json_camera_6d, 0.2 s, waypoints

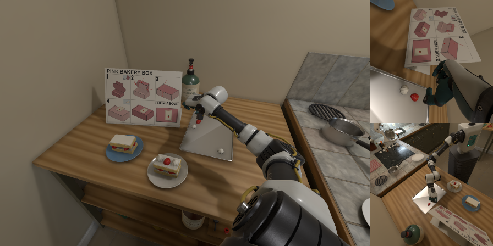R 42 -60 840, 5 43 90, -85 -46 27, 21, tips 17 22 106, 17 72 107, 6 44 74, -10 40 66, -22 39 60. Base. Head -45 37. Camera 1446, 3 -77 -64
{"arm": {"position": [0.042, -0.060, 0.840], "rotation": [-0.529, 0.779, -0.337, -0.847, -0.459, 0.267], "gripper": 0.021, "thumb": [0.017, 0.022, 0.106], "index": [0.017, 0.072, 0.107], "middle": [0.006, 0.044, 0.074], "ring": [-0.010, 0.040, 0.066], "little": [-0.022, 0.039, 0.060]}, "base": [0.000, 0.000, 0.000], "head": [-0.778, 0.654]}

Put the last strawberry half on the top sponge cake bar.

{"arm": {"position": [0.069, -0.052, 0.865], "rotation": [-0.428, 0.833, -0.351, -0.897, -0.347, 0.273], "gripper": 0.022, "thumb": [0.017, 0.022, 0.106], "index": [0.017, 0.072, 0.107], "middle": [0.006, 0.044, 0.074], "ring": [-0.010, 0.040, 0.066], "little": [-0.022, 0.039, 0.060]}, "base": [0.000, 0.000, 0.001], "head": [-0.776, 0.654]}
